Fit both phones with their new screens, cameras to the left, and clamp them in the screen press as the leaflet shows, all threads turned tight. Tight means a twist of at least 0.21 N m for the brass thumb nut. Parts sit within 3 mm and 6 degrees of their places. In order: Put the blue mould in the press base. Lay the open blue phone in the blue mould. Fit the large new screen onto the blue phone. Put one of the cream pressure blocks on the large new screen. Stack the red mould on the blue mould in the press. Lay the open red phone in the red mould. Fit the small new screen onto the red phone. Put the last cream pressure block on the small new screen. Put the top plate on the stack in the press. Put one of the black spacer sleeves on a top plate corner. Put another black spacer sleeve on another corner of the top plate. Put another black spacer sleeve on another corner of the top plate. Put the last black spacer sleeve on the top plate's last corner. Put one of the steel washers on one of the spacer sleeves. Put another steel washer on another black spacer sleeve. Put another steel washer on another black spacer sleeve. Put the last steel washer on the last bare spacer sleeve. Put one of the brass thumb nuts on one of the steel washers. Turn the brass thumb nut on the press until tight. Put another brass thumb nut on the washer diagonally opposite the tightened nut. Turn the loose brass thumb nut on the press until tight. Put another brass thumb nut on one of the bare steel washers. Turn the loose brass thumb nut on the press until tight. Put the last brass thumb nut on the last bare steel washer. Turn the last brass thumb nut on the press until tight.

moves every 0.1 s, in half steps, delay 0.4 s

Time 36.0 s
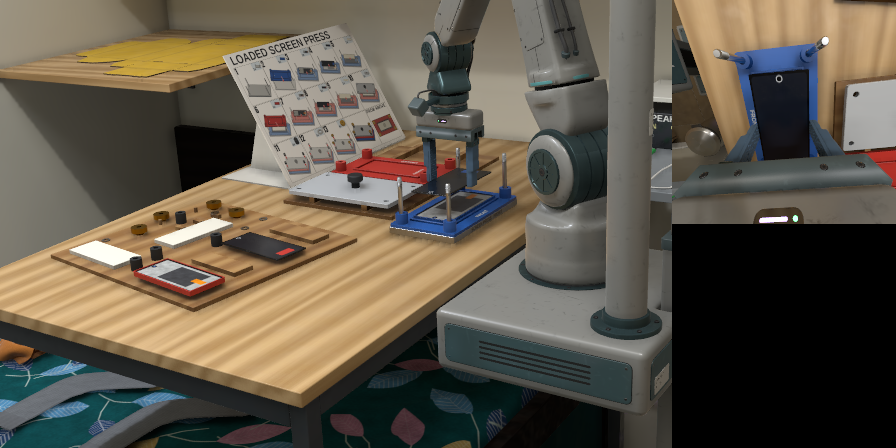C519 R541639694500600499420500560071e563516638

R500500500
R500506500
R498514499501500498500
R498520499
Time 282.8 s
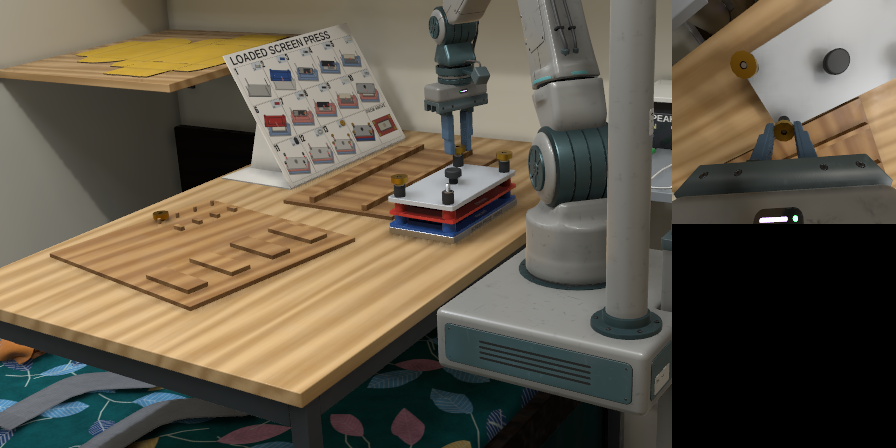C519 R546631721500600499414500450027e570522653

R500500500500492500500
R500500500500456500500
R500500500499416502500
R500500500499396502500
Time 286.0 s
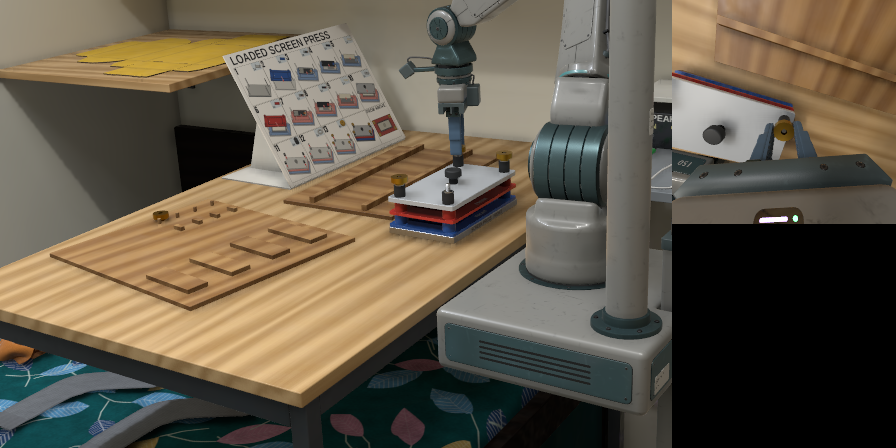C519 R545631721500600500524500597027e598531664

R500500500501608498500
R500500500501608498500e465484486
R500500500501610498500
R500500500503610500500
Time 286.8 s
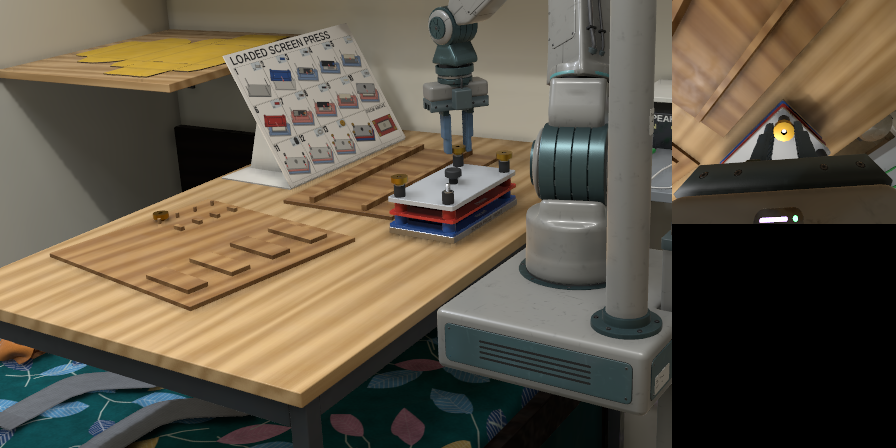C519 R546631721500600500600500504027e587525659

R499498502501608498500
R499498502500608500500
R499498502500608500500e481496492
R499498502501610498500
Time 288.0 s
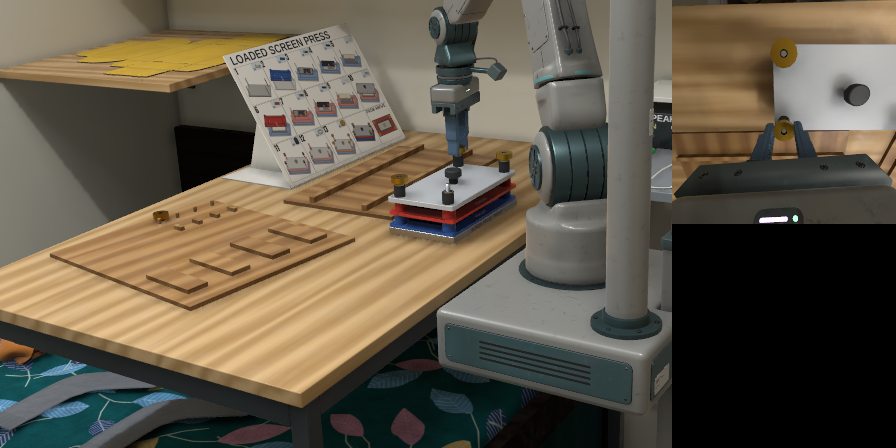C519 R546631721500600499432499427027e571522654

hold
R499498502501498498514
hold
hold
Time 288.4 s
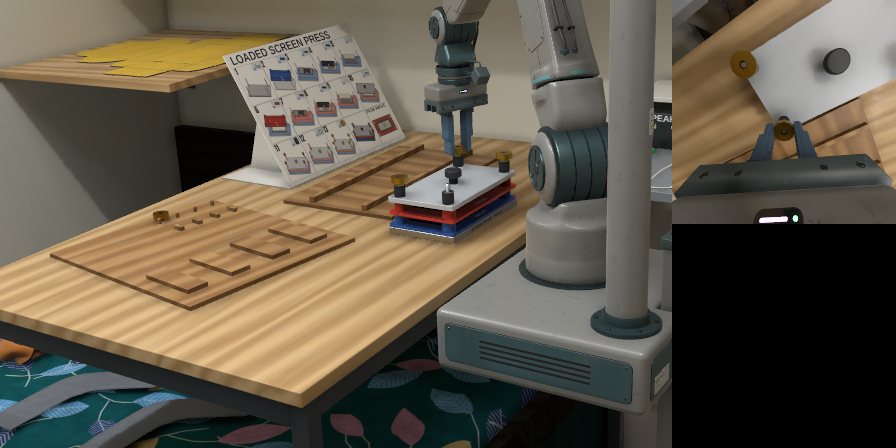C519 R546631721500600499414500450027e569522653

R500500500500500500500
R500500500500476500500
R500500500500434500500
R501500498500404500500e523502506
R501502498500394500500
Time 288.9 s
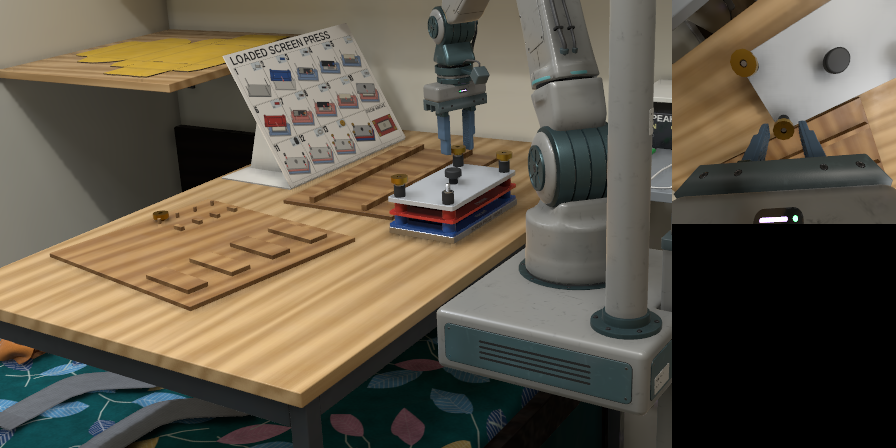C519 R546631721500600500414500449041e569522653

R502500501500392500500
R499500502497390500500
R500500500497390500500e525504510
R500500500500392500500
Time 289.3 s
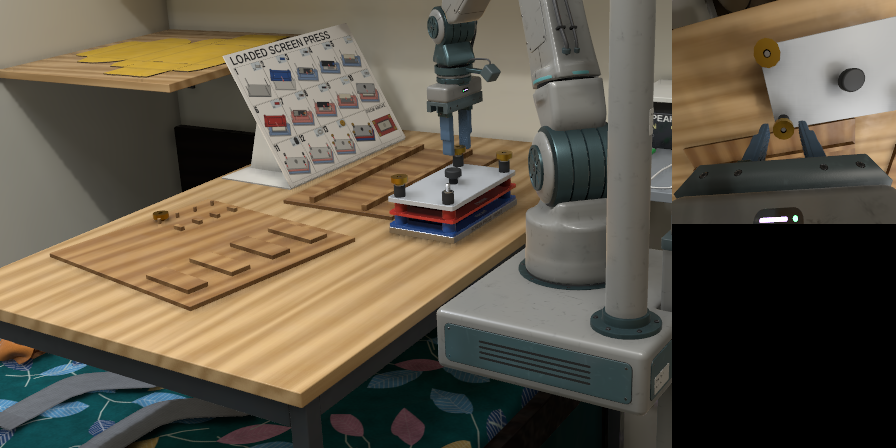C519 R546631721500600500440500420041e571522654

R500500500500392500500
R500500500500392500500e527506511
R500500500497392500500
R501500498497392500500
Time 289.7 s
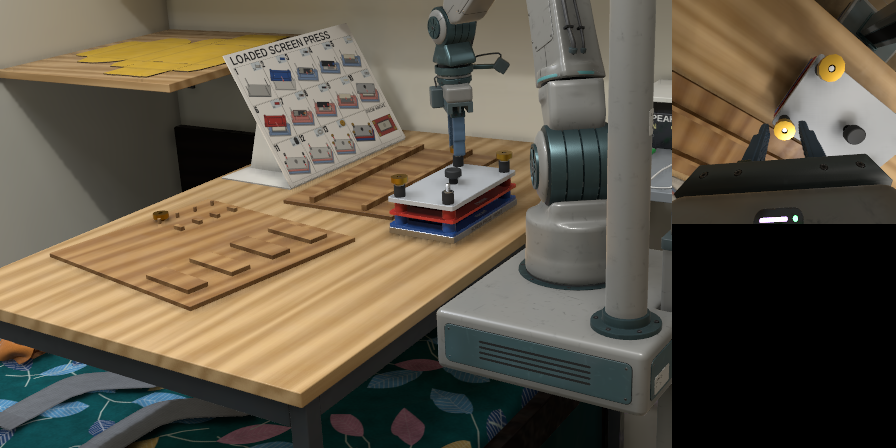C519 R546631721500600500515500401041e576523655

R498500499500390500500e530510511
R500502500500390500500
R502500501500392500500
R499500502498392499500
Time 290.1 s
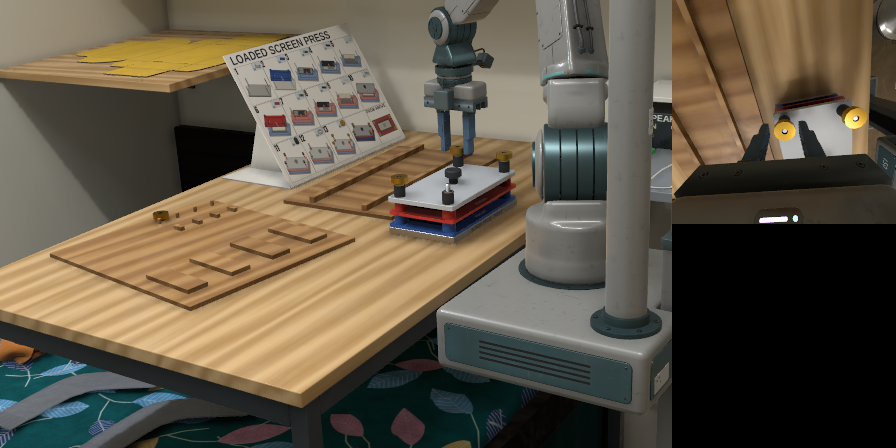C519 R546631721500600500580500440041e582524657

R498500499498392499500e535516517
R500502500497392500500
R503502500499392502500
R500500500500392500500e538520517
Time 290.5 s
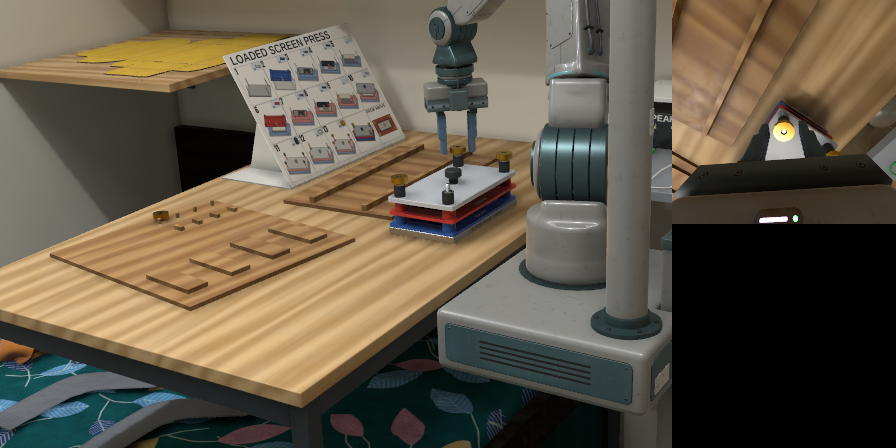C519 R546631721500600500599500515041e587526659

R500500500500416500500
R500500500500456500500
hold
hold
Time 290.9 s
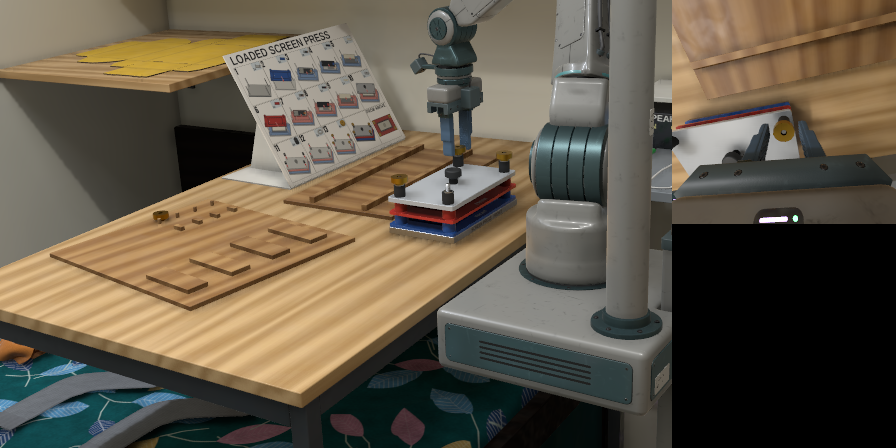C519 R545631721500600500560500580041e595529662

R500500500500502500460
hold
hold
hold
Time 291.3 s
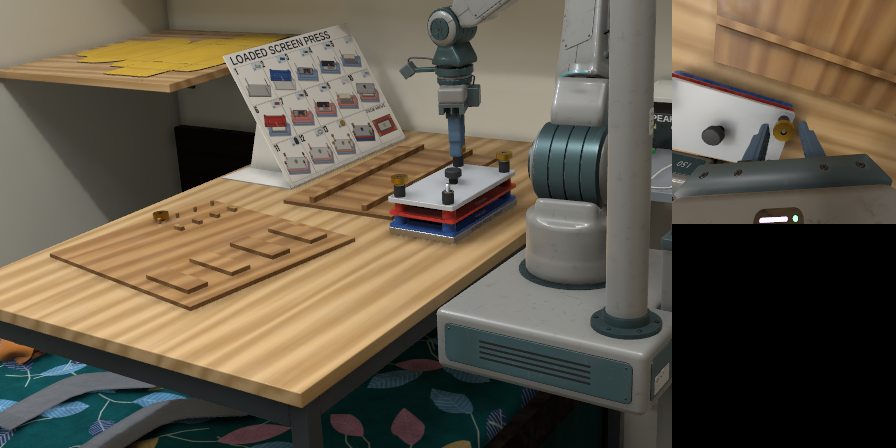C519 R545631721500600500524500597041e599531664

R500500500500524500500
R500500500500564500500
R500500500500596500500
R500500500500608500500e467482484
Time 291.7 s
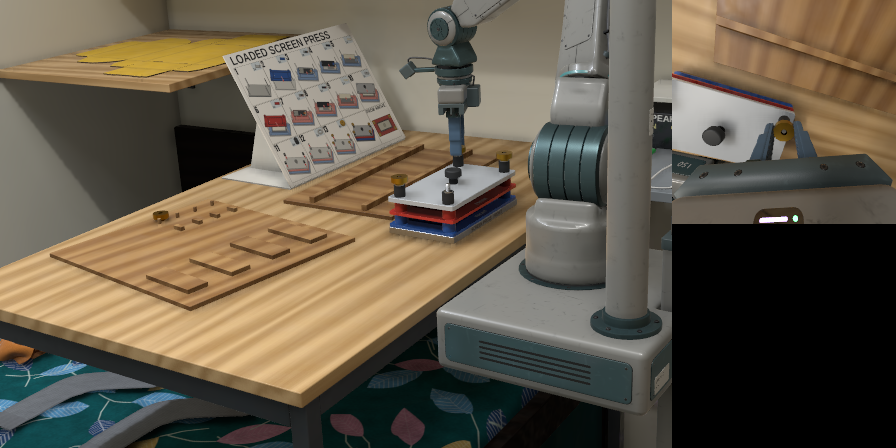C519 R545631721500600500525500597027e599531664

R500500500501608498500
R500500500501608498500
R500498500503608500500e468486485
R500498500503608500500
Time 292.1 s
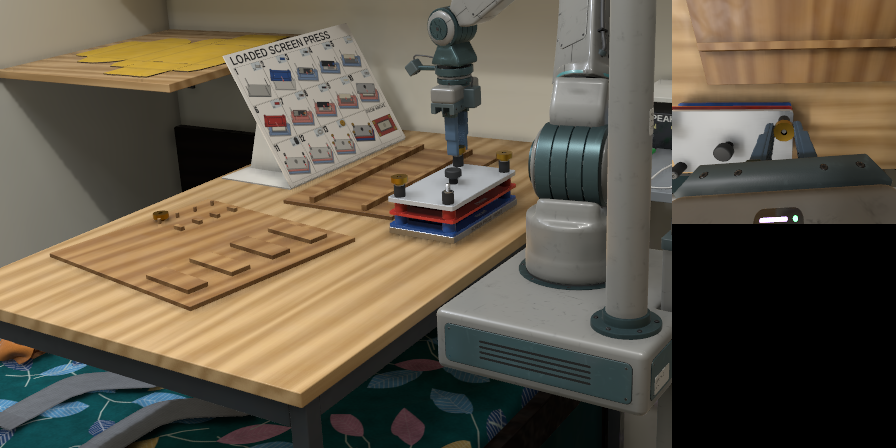C519 R545631721500600500560500580027e594529662

R500498500501608498500
R500498500501610498500
R500498500501610498500
R500498500501608498500e477494490
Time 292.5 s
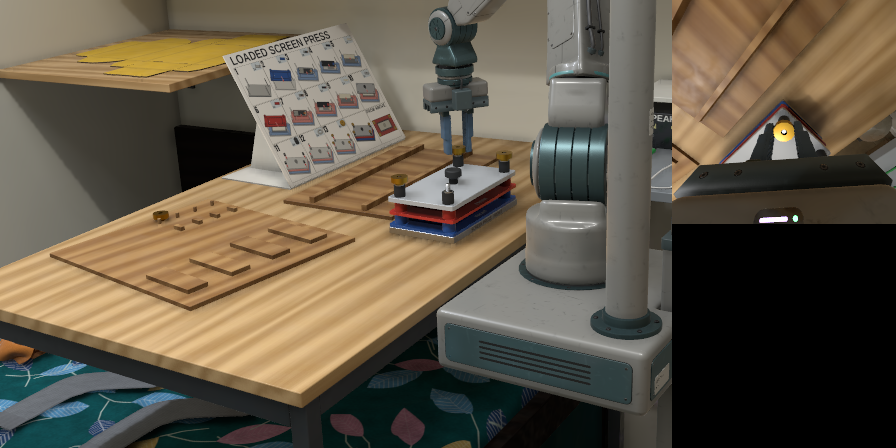C519 R546631721500600500599500514027e588526659

R499498502501608498500
R499498502501608498500
R499498502503608500500
R499498502503608500500
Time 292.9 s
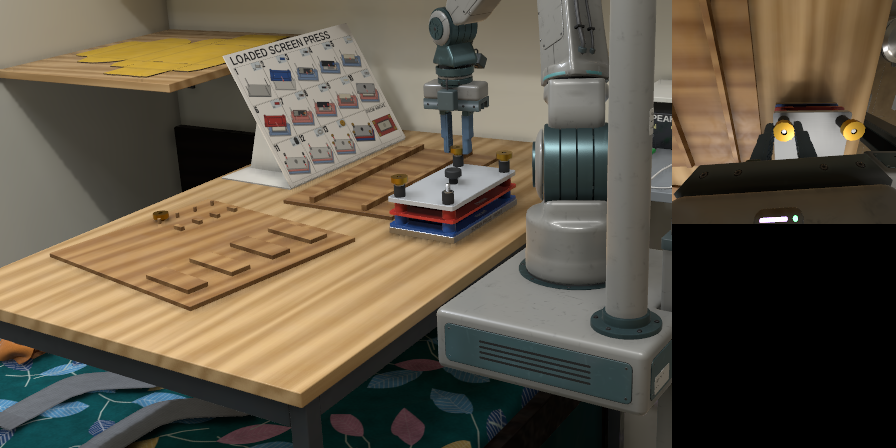C519 R546631721500600500580500439027e581524657

R499498502503610500500e481496492
R499498502503610500500
R499498502503608500500
R499498502503608500500
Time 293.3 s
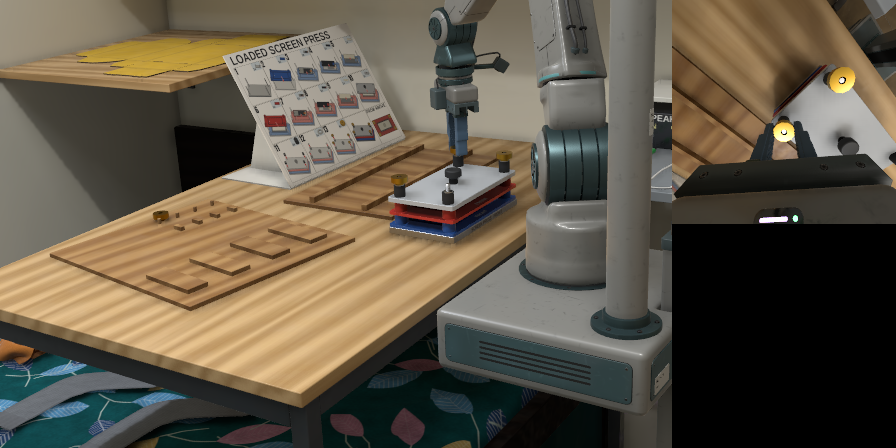C519 R546632721500600500514500401027e576523655

R499498502503586500500
R499498502503544500500
hold
hold
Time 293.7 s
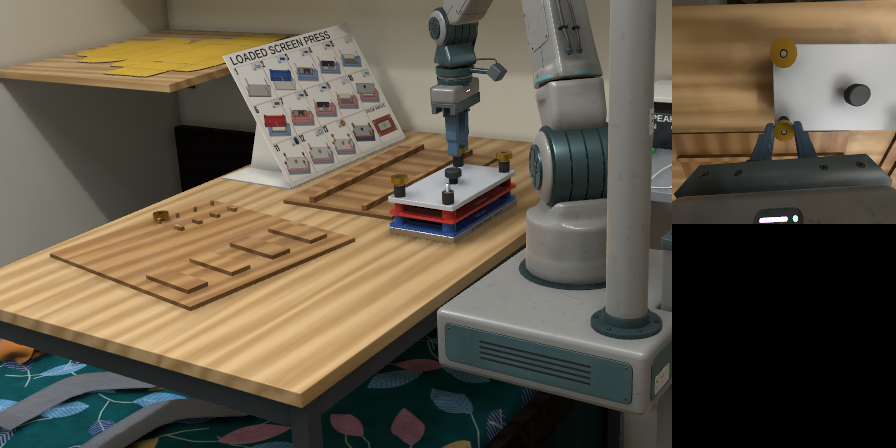C519 R546632721500600499440500420027e571522654

R499498502500498500514
hold
R500500500501500498500
hold
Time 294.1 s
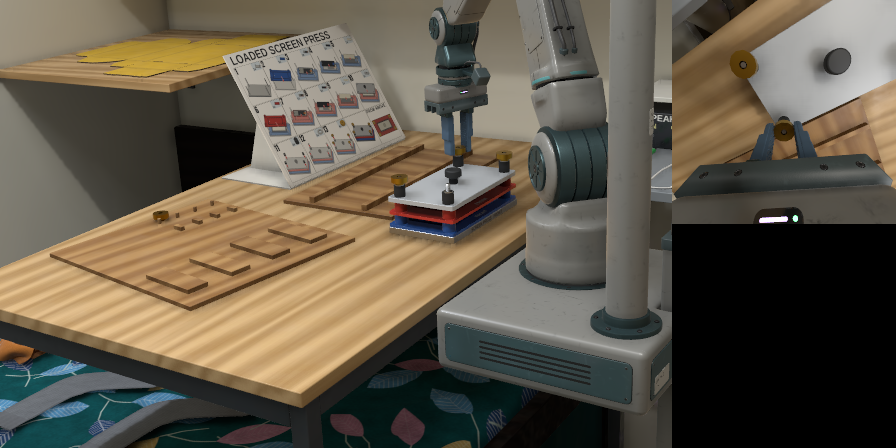C519 R546632721500600500414500449027e569522653

R500500500500492500500
R502500501500456500500e516502505
R502500501500416500500
R500500500500396500500
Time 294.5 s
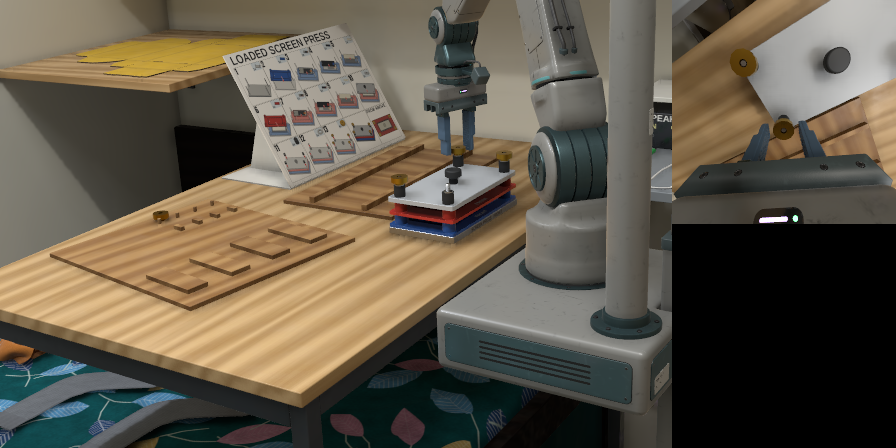C519 R546631721500600500414500449041e569522653

R498500499500392500500
R500500500498392499500
R500500500498390499500e527504511
R500500500497390500500
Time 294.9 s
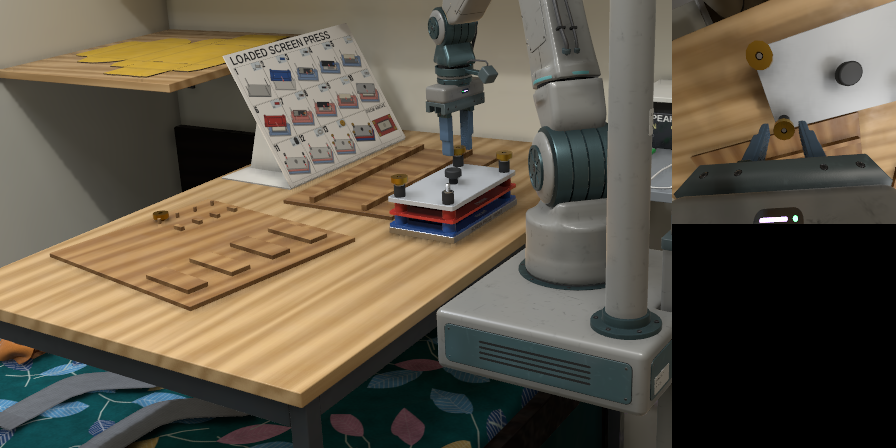C519 R546631721500600500433500426041e571522654

R501500498499392502500
R500500500499392502500
R500500500500392500500e527506511
R500500500500392500500
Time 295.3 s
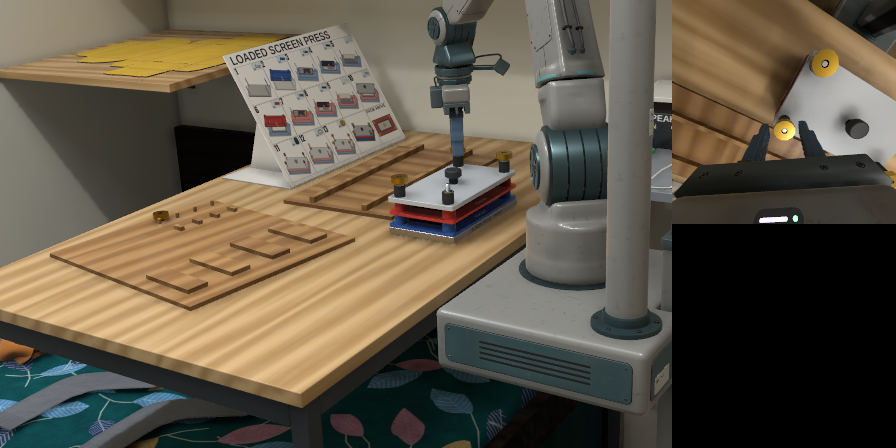C519 R545631721501600500505500400041e575523655

R500500500500398500500
R500500500498434499500
hold
R500500500
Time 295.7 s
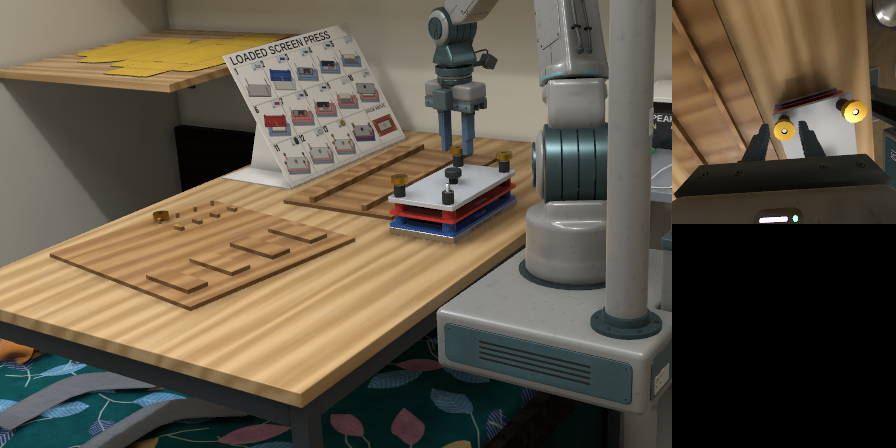C519 R546631721500600500574500433041e581524657

R500500500500500500460
R500500500
hold
hold
